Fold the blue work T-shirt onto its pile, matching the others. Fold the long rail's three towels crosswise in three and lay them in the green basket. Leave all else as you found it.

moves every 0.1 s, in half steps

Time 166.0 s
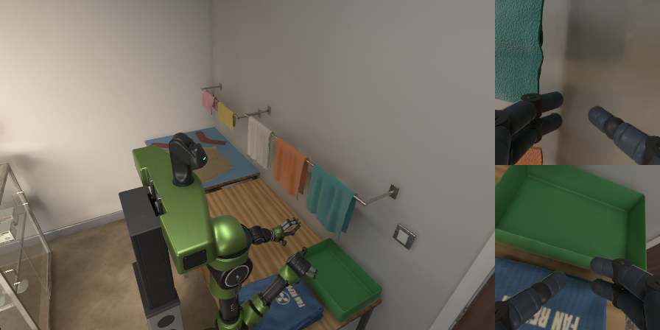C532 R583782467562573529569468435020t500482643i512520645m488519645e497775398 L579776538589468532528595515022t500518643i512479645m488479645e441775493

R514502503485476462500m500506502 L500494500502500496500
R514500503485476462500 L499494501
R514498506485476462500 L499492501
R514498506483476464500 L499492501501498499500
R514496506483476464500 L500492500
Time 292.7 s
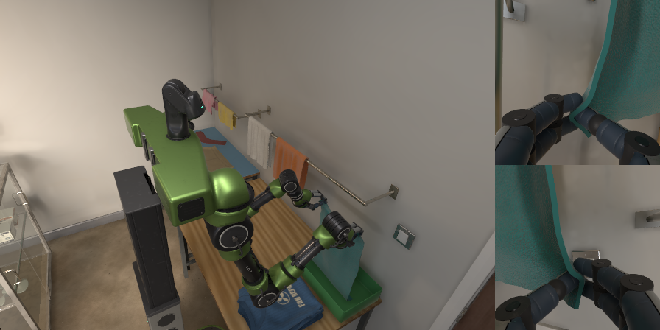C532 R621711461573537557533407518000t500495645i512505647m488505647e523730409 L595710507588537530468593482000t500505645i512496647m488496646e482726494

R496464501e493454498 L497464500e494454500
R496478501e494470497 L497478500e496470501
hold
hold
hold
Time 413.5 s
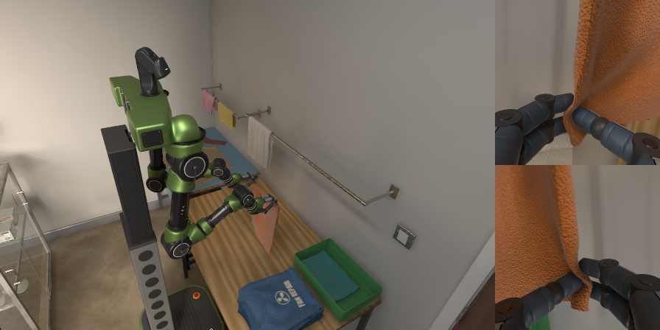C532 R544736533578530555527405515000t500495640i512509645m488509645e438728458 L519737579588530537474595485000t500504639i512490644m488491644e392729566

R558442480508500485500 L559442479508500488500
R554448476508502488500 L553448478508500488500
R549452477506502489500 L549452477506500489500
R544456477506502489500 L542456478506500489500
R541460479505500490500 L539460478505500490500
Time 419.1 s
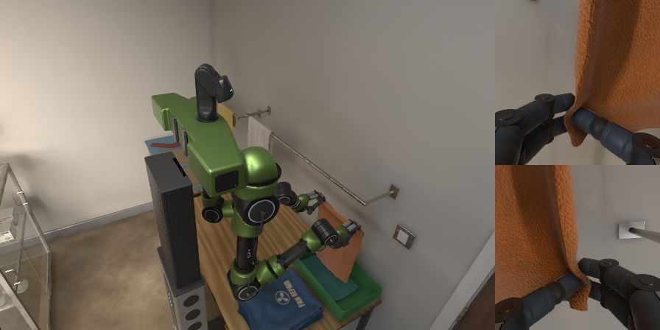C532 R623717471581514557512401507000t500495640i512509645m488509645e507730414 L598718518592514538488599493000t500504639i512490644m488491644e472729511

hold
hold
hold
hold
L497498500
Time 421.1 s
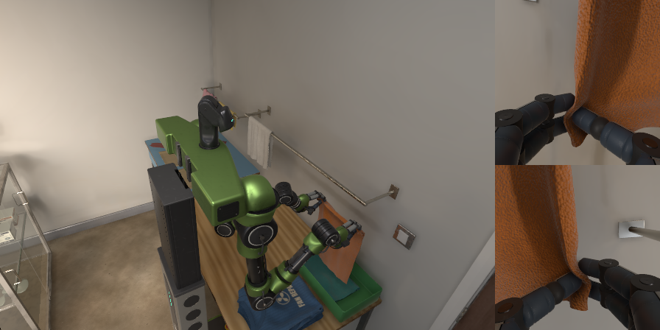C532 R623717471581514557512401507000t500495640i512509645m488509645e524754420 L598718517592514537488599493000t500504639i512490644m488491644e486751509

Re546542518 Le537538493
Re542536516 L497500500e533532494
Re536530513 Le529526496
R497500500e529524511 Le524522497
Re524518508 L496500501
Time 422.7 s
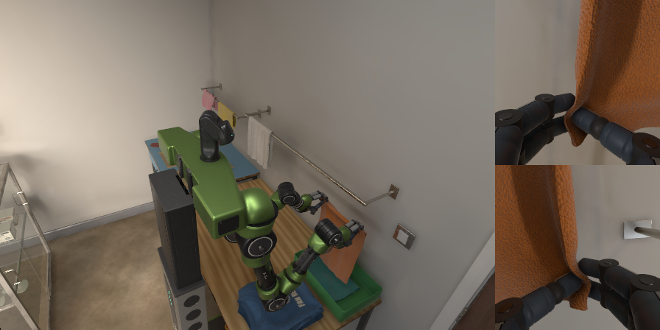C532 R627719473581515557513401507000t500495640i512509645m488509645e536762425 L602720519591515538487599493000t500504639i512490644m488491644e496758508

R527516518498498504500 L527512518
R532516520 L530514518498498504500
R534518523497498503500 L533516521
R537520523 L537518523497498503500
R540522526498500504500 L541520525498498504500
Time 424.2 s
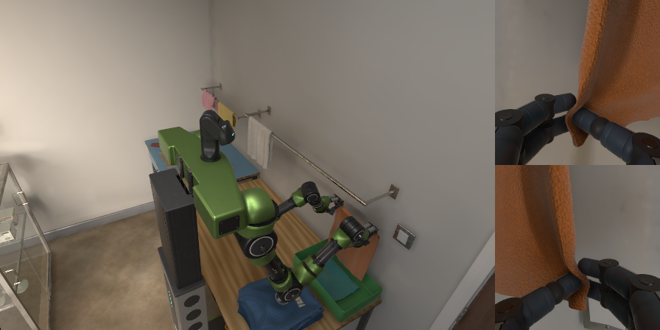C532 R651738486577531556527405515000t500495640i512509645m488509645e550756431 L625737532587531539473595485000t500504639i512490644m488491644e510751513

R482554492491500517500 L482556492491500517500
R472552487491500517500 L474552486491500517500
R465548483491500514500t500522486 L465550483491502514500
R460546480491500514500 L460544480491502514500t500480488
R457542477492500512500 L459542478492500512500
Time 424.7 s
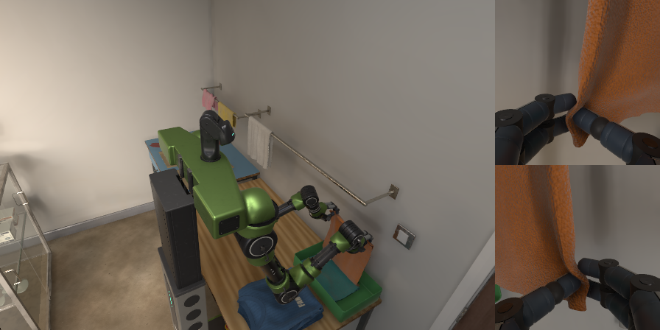C532 R647748484573542554537409521000t500495640i512509645m488509645e546758430 L621748530583542536463591480000t500504639i512490644m488491644e506753513

R457540477492500512500 L457540477492500512500
R457538477494500511500 L457538477494500511500m500521489
R457538477492500512500 L456538478494500511500
R457540477492500512500 L456540478492500512500
R457540477492500512500 L457542477492500512500
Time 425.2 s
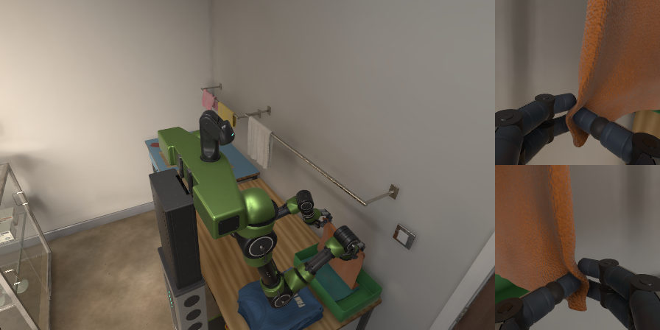C532 R637758479568552551546415526000t500495640i512509645m488509645e540760427 L612757525579552533455585475000t500504639i512490644m488491644e500756512

R459542478494500511500 L459542478492500512500
R460544480494500511500 L460544477494500511500
R460544480494500511500 L460544480494500511500i500521490
R460544480494500511500 L461544481494500511500
R461542481494500511500 L461542481494500511500
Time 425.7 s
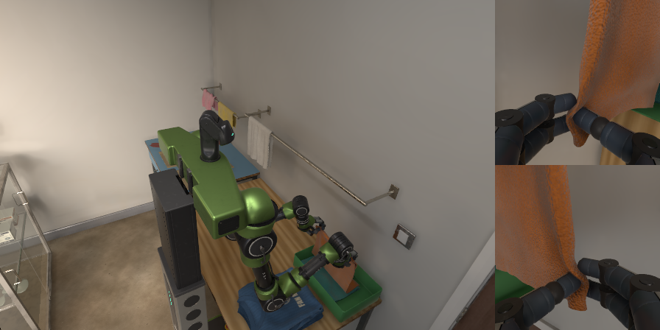C532 R629768474563560549553420529000t500495640i512509645m488509645e533763424 L603767520574560531447580471000t500504640i512490644m488491644e494759512

R464542481494500511500 L464540481494500511500
R465538483494500511500 L464540481494500511500
R467538481495500510500 L468536483495500510500
R470534484494500508500 L470534484495500510500
R471532486495500507500 L472532485494500508500
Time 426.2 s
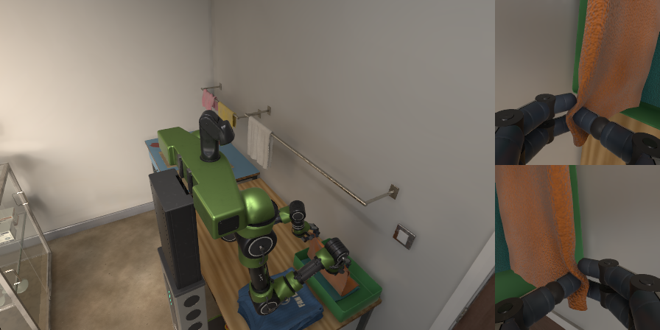C532 R622776470559566546558426532000t500495640i512509645m488509645e527764422 L596776517569566528442574468000t500504640i512490644m488491644e489760511

R472530487495500507500 L474528486495500507500
R476526489497500506500 L476524489495500507500
R479524489497500506500 L478522490497500506500
R482520489 L481520491497500506500
R483516491498500504500 L483516491
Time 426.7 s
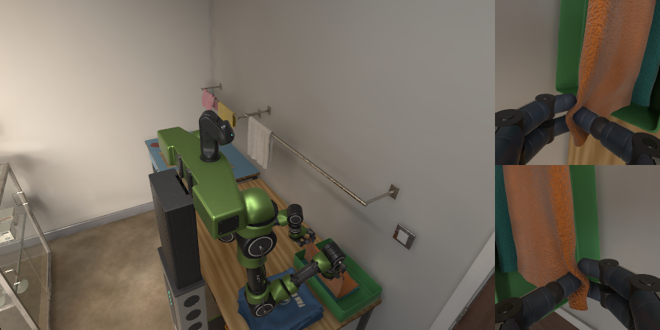C532 R617782468556570545562429534000t500495640i512509645m488509645e523764420 L592782514566571526438571466000t500504640i512491644m488491644e486761511

R487510495 L489510494
R493504498499500501500 L493504498499500501500
hold
L497500500
R497498500
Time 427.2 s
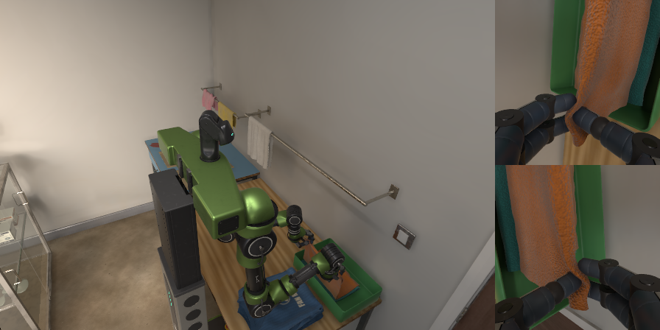C532 R616784467555571544562430535000t500495640i512509645m488509645e522764420 L591783513565572526437570465000t500504640i512491644m488491644e485762511

hold
hold
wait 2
R497502500 L496506501503500500500
R497508500499500501500 L496512501503498500500
R496516498 L496522501504496502500
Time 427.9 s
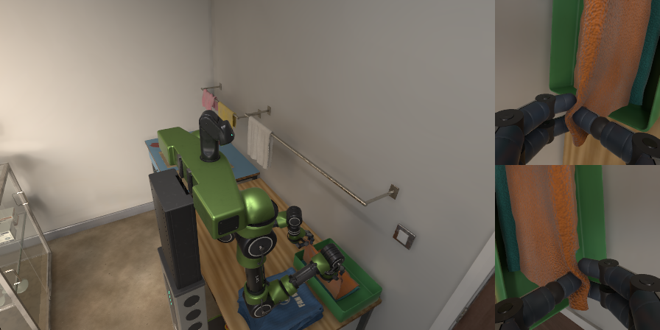C532 R616785467555571544563430535000t500495640i512509645m488509645e522764420 L590784513565571527437570465000t500504640i512491644m488491644e484762511

R494522500500500503500 L496528501
R497530500500500503500 L496534501503498503500
R499536501 L499538501
R503540503497500503500 L503542503500498503500
R507542505 L508544506498500504500
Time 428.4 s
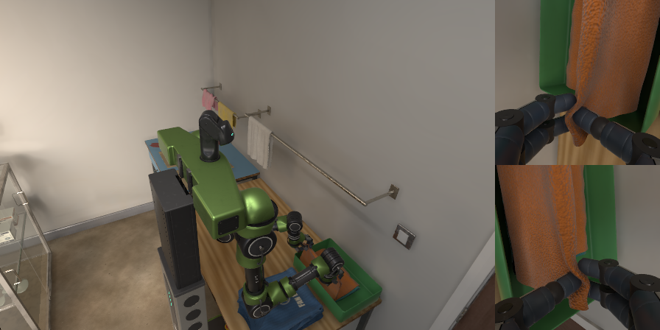C532 R616792467553573543564432535000t500495640i512509645m488509645e521765419 L590792514563572529437569465000t500504640i512491644m488491644e483762511

R518536511497500506500 L516538512497500506500
R526528517497500506500 L526530517497500506500
R536522522495500507500 L533522521495500507500
R537520523495500507500 L537520523495500507500
R537520523495500507500 L537518523495500507500
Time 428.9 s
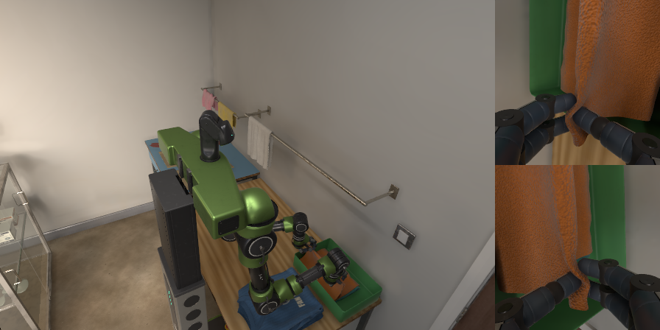C532 R622798470550576542567435537000t500495640i512509645m488509645e528764422 L596798517560576527434565464000t500504640i512491644m488491644e489760512

R537518523497500506500 L536518522497500506500
R536518522497500506500 L533520521497500506500
R536520522497500506500 L534522520497500506500
R536524522497500506500 L534524520497500506500
R536526522497500506500 L533524521497500506500
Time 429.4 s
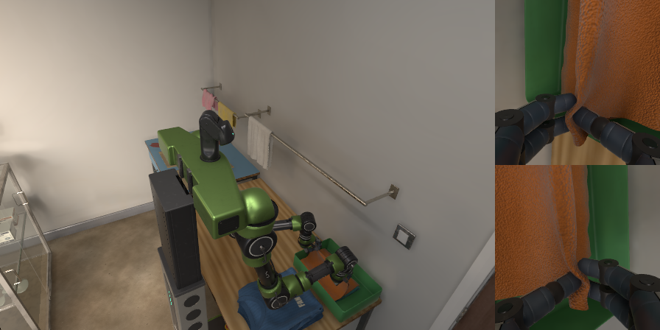C532 R631804475546579540570440539000t500495640i512509645m488509645e537761426 L605804522556579525431561462000t500504640i512491644m488491644e499757513

R534526520 L533526521497500506500
R532526520497500506500 L533526521
R532528520 L533528521497500506500
R532528520498500504500 L532528520
R532530520498500504500 L532530520497500503500
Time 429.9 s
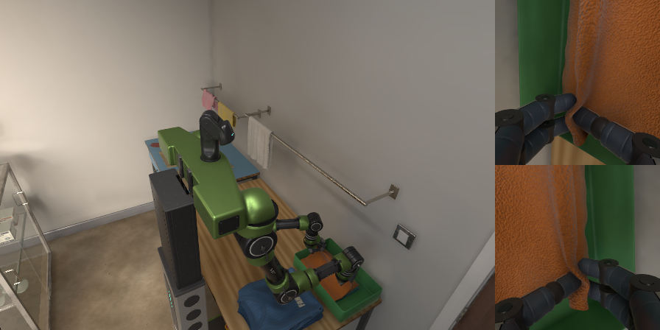C532 R639810480544581538572443540000t500495640i512509645m488509645e546758431 L612810526553581524428558461000t500504640i512491644m488491644e508752515

R530530518497500503500 L530530518497500503500
R530528518497500503500 L527530518497500503500
R526528517497500503500 L526528517
R522526515 L522526515498500504500
R519522512499500501500 L519522512
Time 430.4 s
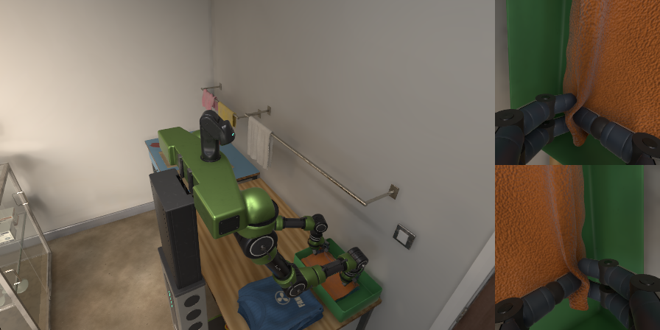C532 R645817483542583537573445541000t500495640i512509645m488509645e555753435 L619817530551583523427556460000t500504640i512491644m488491644e517746517

R517518509499500501500 L515518511
R512514508 L511514509
R508508506 L505508506
hold
hold
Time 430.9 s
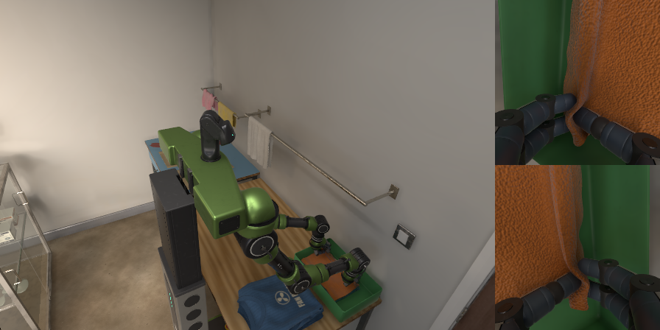C532 R647819485541584537574446541000t500495640i512509645m488509645e559751436 L621820531550583522427555460000t500504640i512491644m488491644e522742518

hold
hold
hold
L499498499
R499496499
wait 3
L499496501
R501494501501500499500t500519489i500481490m500481490 L500492503t500484491i500517492m500517492
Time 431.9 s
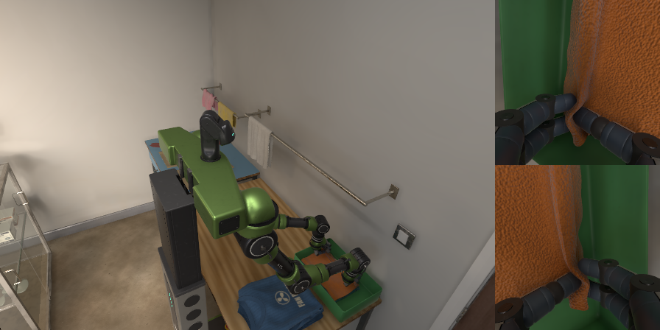C532 R648819484541583537574446541000t500495640i512509645m488509645e559751436 L621820531550583522427555460000t500504640i512491644m488491644e522742518

R503490503503500497500t500506497i500492496m500492496 L504488504502500496500t500486493i500515493m500515493
R506486503503500494500t500492504i500503501m500504501 L504486504503500494500t500492497i500510496m500510496
R506484503505500493500t500487505i500508502m500509502 L504486504502500493500t500505503i500499500m500499500
R506486503505500493500t500483506i500511502m500511502 L504486504502500493500t500514505i500492502m500492502
R504488504505500493500t500486504i500509501 L505488506502500493500t500515506i500492502m500491502
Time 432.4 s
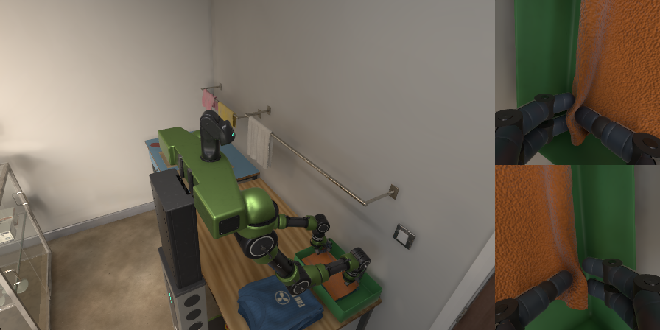C532 R649817485544581539572443539014t500484645i512515646m488515646e558751436 L623817531553581523429558460003t500508642i512488645m488488645e521743518

R504490504503500492500t500492501i500507500m500506500 L505490506503500494500t500518504i500489501m500488501
R504492504503500492500t500498500i500503500m500503500 L504492504505500493500t500508502i500494501m500494501
R504494504505500490500t500500499i500502500 L504494504506500492500t500504500i500496500m500496500
R504494504506500489500t500500499m500501500 L504494504506500489500i500498500
R504496504508500488500i500501500m500501500 L504496504506500489500m500499500
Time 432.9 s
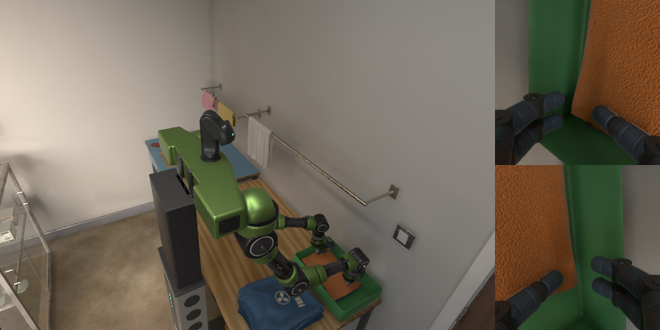C532 R651816486549577541568437538027t500477646i512521647m488521647e556753435 L624816533557578526432563462027t500523646i512479647m488479647e519744518

R504496504508500488500 L504496504506500486500
R503498503506500489500 L503498503506500489500
R504500504506500489500 L503500503506500489500
R504502504505500490500 L504502504505500490500
R506506503505500493500i500499500m500499500 L504504504503500492500t500499500i500501500m500501500
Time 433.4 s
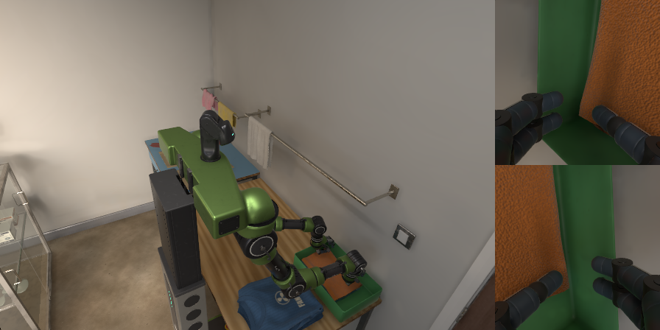C532 R652816487555571545563430534028t500477645i512522647m488522647e553754434 L626816533564571529437570465028t500523646i512478647m488478647e517746517

R503508503505500493500t500501500 L504506504505500493500
R503508503503500494500t500499500 L503508503505500493500
R503510503503500494500t500505499i500496499m500496499 L503510503t500495498i500503499m500503499
R503508503502500496500t500503500i500498500m500498500 L503510503502500496500t500499500i500501500m500501500
R501510501502500496500t500506498i500495498m500495498 L503508503t500496499i500503499m500503499
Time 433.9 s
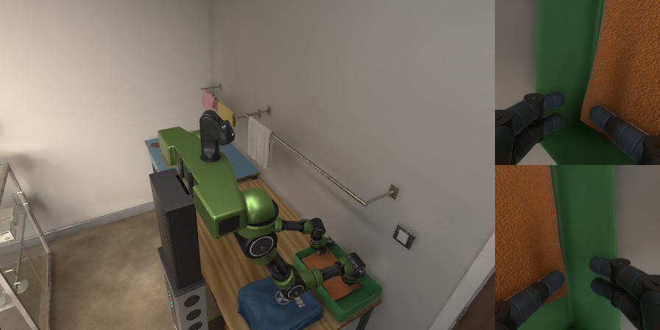C532 R654818487557568546560427533022t500480645i512519646m488519646e553754433 L627818534566568531440573467022t500520645i512480646m488480646e517746517

R501508501t500500501i500500501m500500501 L501508501500500497500t500500501i500501500m500501500
R499506501 L499506501501500499500t500496499i500503499m500503499
R499502501i500501501m500501501 Lt500501501i500500501m500500501
Lt500501500
Li500499501m500499501
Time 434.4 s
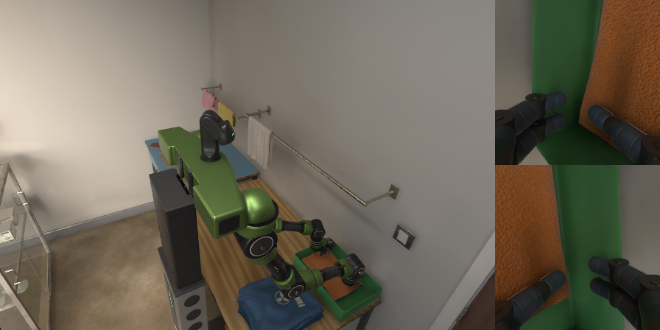C532 R654819488558567547559426532022t500480646i512519647m488519647e553754434 L628819534567567531441574467021t500520645i512481647m488481647e517746517

hold
hold
R494484500 L494484500499502499500
R492470497 L492470497496504498500
R483452494497502500500 L485452495496506498500
R476440492i500501500m500501500 L478440490494506500500t500501500
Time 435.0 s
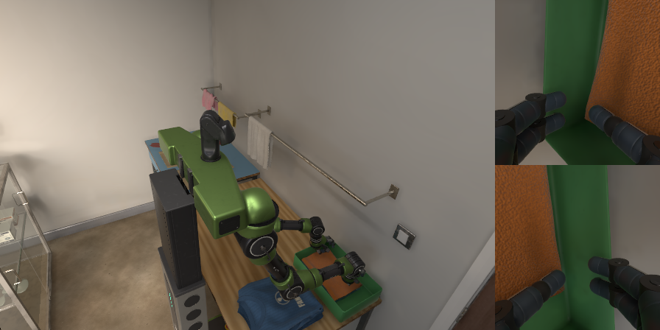C532 R653815487558567546559426533022t500480646i512519647m488519647e552755433 L627815534568567529441574467022t500520645i512481647m488481647e514748517

R468430489497502500500 L469430487
R460424485t500499500i500502500m500502500 L463424483496502498500t500502500i500498500m500498500
R453422481499500501500 L454424479497502500500
R447424478499500501500t500497500i500503500m500502500 L449424479t500503500i500497500m500497500
R443428476i500502500m500502500 L443428479t500502500
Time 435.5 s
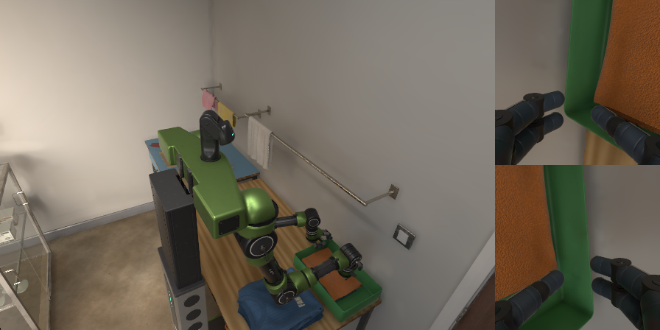C532 R645800484558568544560427533025t500478646i512521647m488521647e544759430 L619800530569568525440573467026t500522645i512479647m488479647e505754516

R440432476499500501500t500497500i500503500m500503500 L439432477t500503500i500497500m500497500
R435438476 L433436474i500498500
R430442474t500497500i500503500m500503500 L429442473t500503500i500497500m500497500
R425448471 L426448470t500502500
R424454469501500499500 L426454470
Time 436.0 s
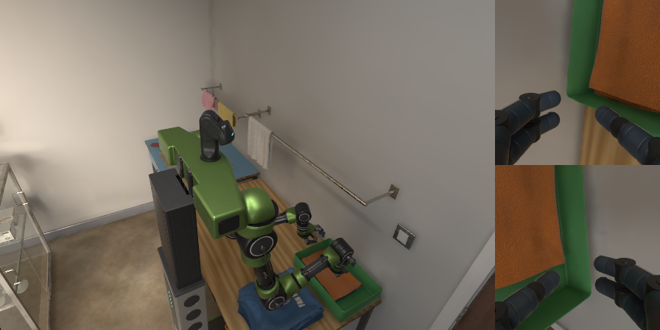C532 R631787479558569544560428534033t500474646i512524647m488524647e534762426 L605787525569568525440573467033t500526645i512475647m488476647e494759514

R426462470 L428462471
R432470473 L432470473
R442478477 L442480477501500499500
R454484482501500499500 L454486482
R471492489 L471492489
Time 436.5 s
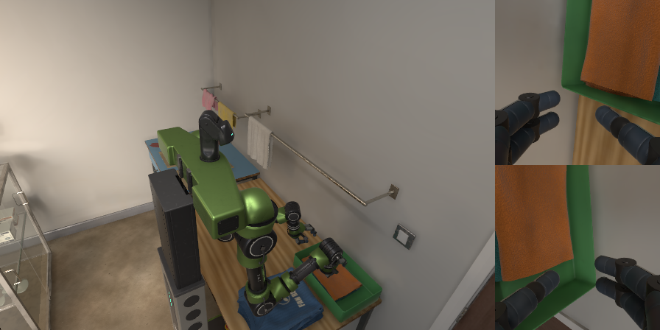C532 R617781473559568545560427533034t500474646i512525647m488525647e524764421 L591781520569568526440573467034t500526645i512475647m488475647e484762513

R485496495
hold
L497498500
hold
hold
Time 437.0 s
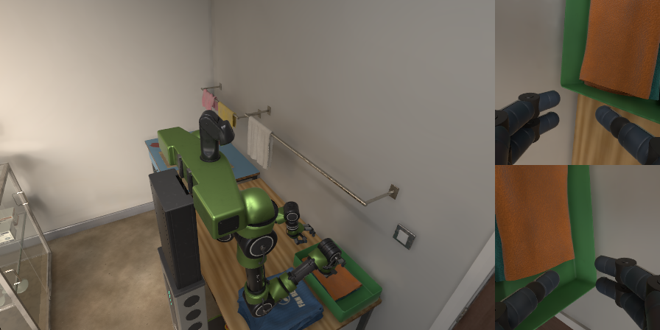C532 R616781473559567545559427533034t500474646i512525647m488525647e522764420 L591781519569568526440573467034t500526645i512475647m488475647e482762513

B500502500
B498508500
B496516500
B494525500
B493533500
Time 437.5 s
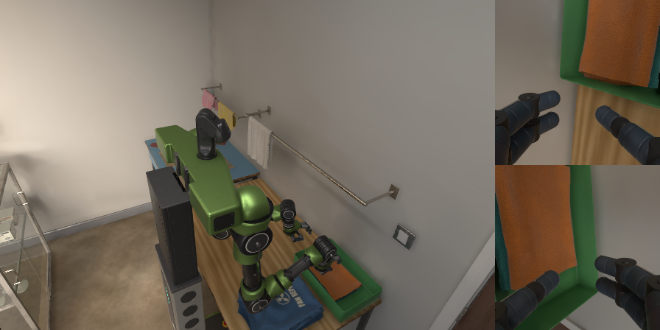C532 R611781478559567545560427533034t500474646i512525647m488525647e518764425 L585781525569568526440573467034t500526645i512475647m488475647e478762517

B491540501
B489547501
B487553500
B487557500
B486561501
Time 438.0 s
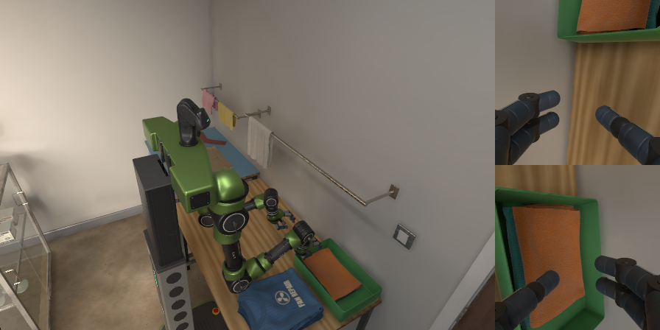C532 R591781500559567545559427533034t500474646i512525647m488525647e499764445 L566780547569568526441573467034t500526645i512475647m488475647e460762538

B485564501
B484567500
B484568500
B484568501
B485566501
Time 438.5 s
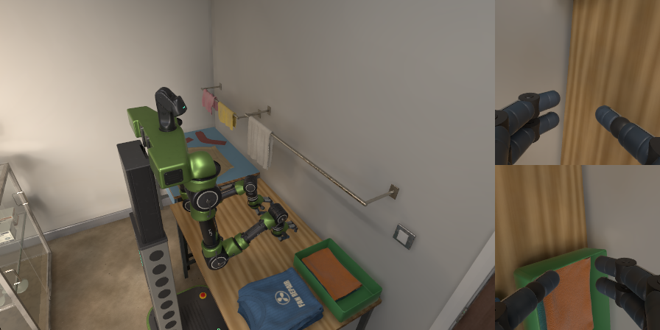C532 R566781529559567545559427533034t500474646i512525647m488525647e474764473 L540780575569568526441573467034t500526645i512475647m488475647e434762566

B486564501
B486560501
B487556500
B488551500
B489545500
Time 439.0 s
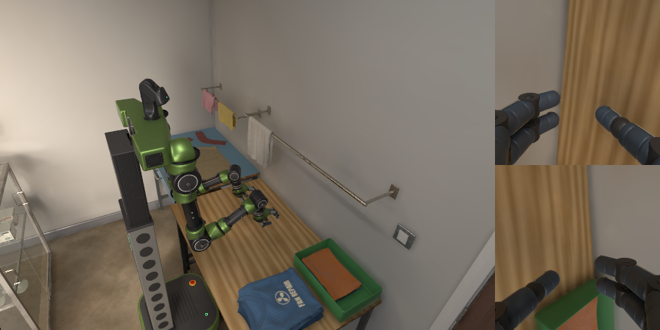C532 R544781553559567545559427533034t500474646i512525647m488525647e452764498 L518781600569568526441573467034t500526645i512475647m488475647e412762590

B491538501
B493531501
B495523500
B497514500
B499506500
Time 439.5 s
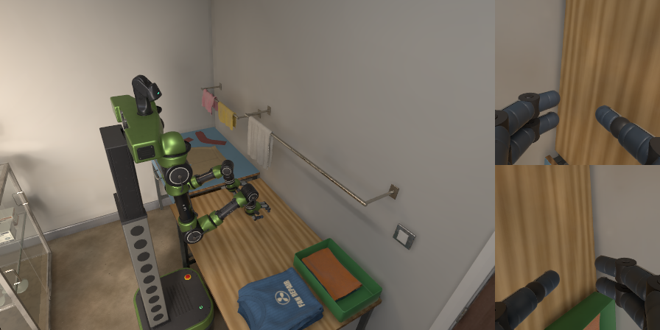C532 R535781564559567545559427533034t500474646i512525647m488525647e442764510 L509781610569568526441573467034t500526645i512475647m488475647e402762602

hold
hold
hold
hold
hold
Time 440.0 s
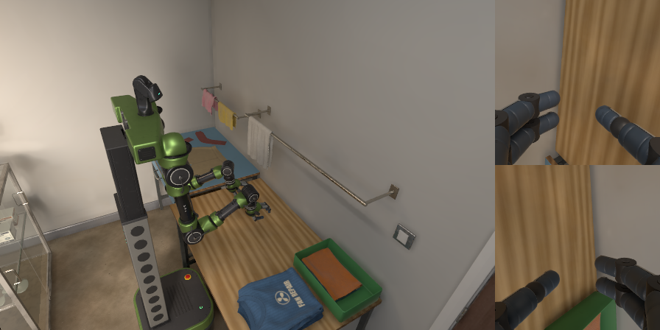C532 R536781563558567545559427533034t500474646i512525647m488525647e442764510 L510781609569568526441573467034t500526645i512475647m488475647e402762602

hold
hold
hold
R494498508503500494500 L494498508503500494500
R489498521506498489500 L491498519506502489500
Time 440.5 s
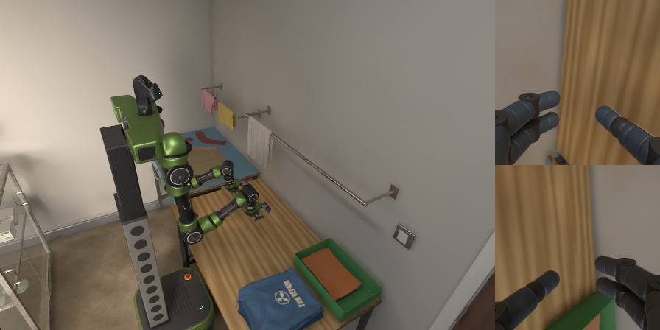C532 R535781564559566546558426533034t500474646i512525647m488525647e441764510 L509780610570566527442574467034t500526645i512475647m488475647e401762602

R483498535511498485500 L484498533508502482500
R478496544514498479500 L480498543511502476500
R475496555517498474500 L478498556513502472500
R474494564520498468500 L477496564517504468500
R474494572521496467500 L475494571517504465500
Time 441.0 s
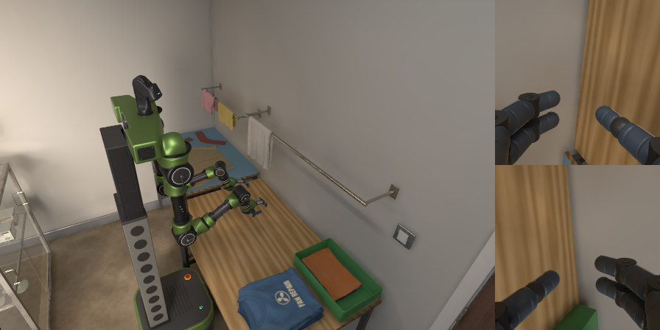C532 R532780575569550553544414525034t500474646i512525647m488525647e433765506 L506780621581550530456586476034t500526645i512475647m488475647e389764603

R474494575521496467500 L474492575519504464500
R475494577521496467500 L475492577519504464500
R475492577521496467500 L477492575519502464500
R478492574523498466500 L480494573520502466500
R480492573522498464500 L480494570520500466500
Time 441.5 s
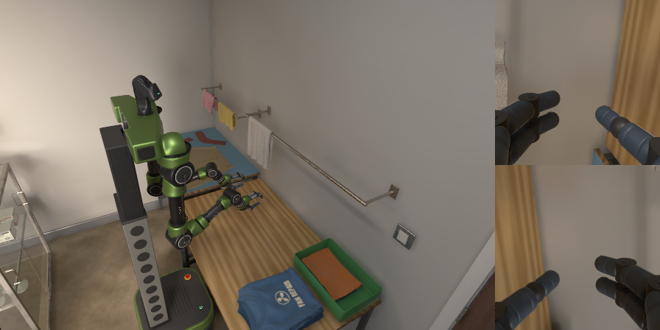C532 R528778591577523560520403511034t500474646i512525647m488525647e428765501 L502778637592523533479597488034t500526645i512475647m488475647e374765601

R481490571522500464500 L481492571522500464500
R482490573520500466500 L482490573522498464500
R482488576520500466500 L482488576522498464500
R482486576520498466500 L484488577520500466500
R484486571519498467500 L485486573517500468500
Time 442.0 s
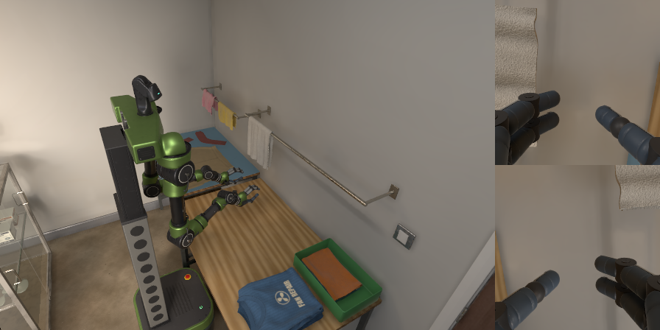C532 R525775606579497561497400499034t500474646i512525647m488525647e430765502 L500776651594497534502600501034t500526645i512475647m488475647e368764597

R487488563515498472500 L486486564515500472500
R489490553512498478500 L489488553514498477500
R491490541511498482500 L490490542511498482500
R493494525 L493494525508498488500
L495496513
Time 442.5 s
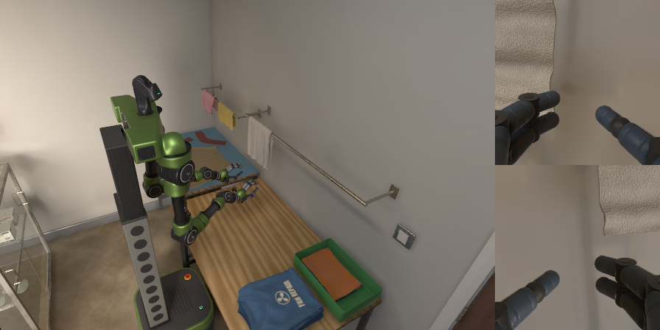C532 R523773617577478561481402489034t500474646i512525647m488525647e434765507 L498773663592478533519598511034t500526645i512475647m488475647e370764596

hold
hold
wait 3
L500498497
R500500497 L500498494
hold
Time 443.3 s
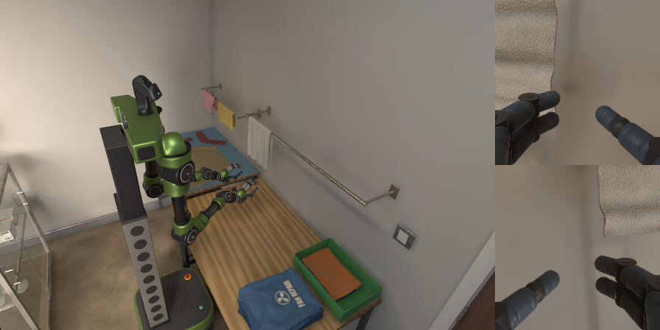C532 R523773617576478561481402489034t500474646i512525647m488525647e434765507 L498773663592478533520597511034t500526645i512475647m488475647e370764597

hold
L499500499
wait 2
R501492513503500494500 L502492514503500494500
R503484530508502488500t500502499i500499499m500499499 L506484530506500489500i500501500m500501500
R508476547511502482500i500499500m500499500 L508478547508500482500t500496499i500504499m500504499
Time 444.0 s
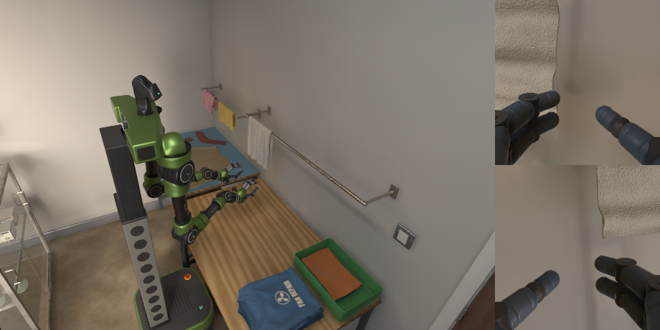C532 R524772619576475560478403488033t500474646i512525647m488525647e435765508 L498772665591475533522597513034t500526645i512475647m488475647e371764597

R510474559511502479500t500501500 L511474557511500479500t500497500i500503500m500503500
R511472563512500478500t500505499i500496499m500496499 L511472563512500478500t500494499i500505499m500505499
R510472564512500478500t500502500i500497500m500497500 L511472563512500478500t500498501i500502500m500502500
R509472557512498481500t500508497i500493498m500493498 L509474557511500479500t500495499i500505499m500505499
R505476550511498482500t500500501i500499500m500499500 L508476550509500483500t500501500i500500501m500499500
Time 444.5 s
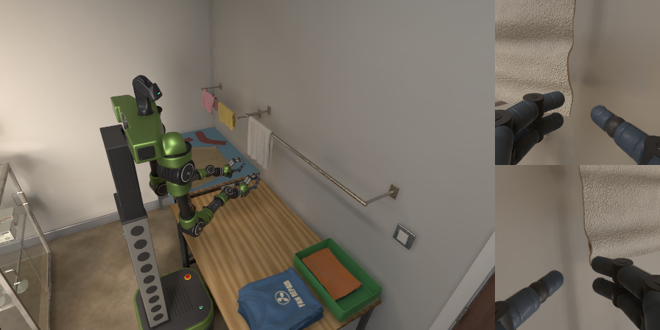C532 R526766632571459557463409480025t500478645i512521646m488521646e441764520 L501767677586459530537591520024t500521645i512480646m488480646e380765603

R503484533t500507498i500495499m500495499 L503482533506500489500t500501500i500499500m500499500
R501490516505500493500t500497502i500502501m500502501 L501490516
Li500499500
hold
R497498497500500500500
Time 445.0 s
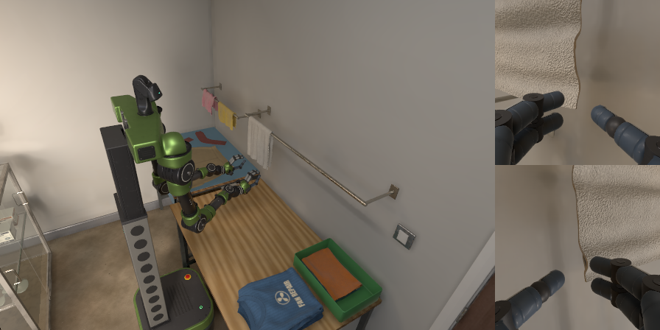C532 R527764636569453555458412477025t500478646i512521646m488520646e443763525 L502764682584454529541588522026t500522645i512479647m488479646e383765605

hold
R501498499 L501498499501500499500
R504496499 L506496500
R508492500501500499500 L511494503503500497500
R511488501502500496500 L515492505
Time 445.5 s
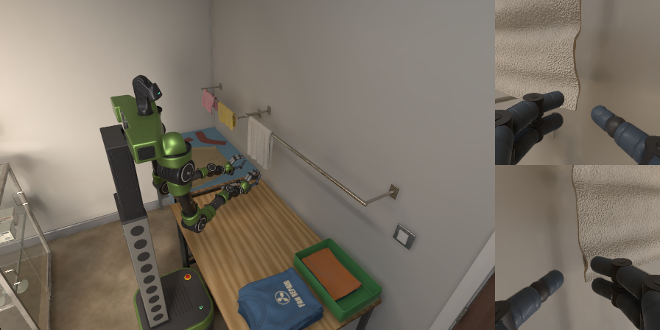C532 R527764636569453555458412477026t500478646i512521646m488521646e443762525 L503764682584453528542588523026t500522645i512479647m488479646e384765606

R515486502 L520490507502500496500
R518484502503500494500 L524488508503500494500
R520482504503500494500 L527486508505500493500
R521480505505500493500 L531484510505500493500
R521478505505500493500 L531482510505498493500
